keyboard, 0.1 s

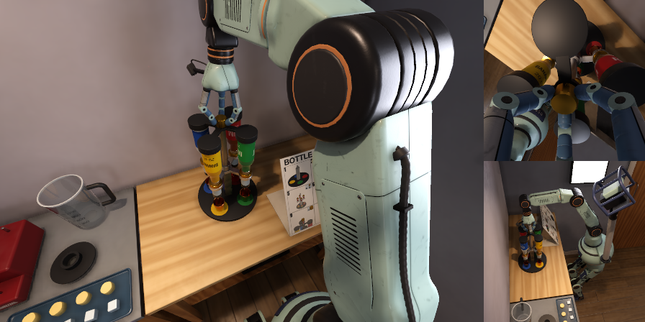R -59 326 467, -7 99 -12, 85 12 52, 28, tips 0 -22 147, 19 11 146, -19 12 146. Base. Camera 712, 0 73 68, 100 0 0

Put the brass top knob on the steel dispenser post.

> k1 e10 x15
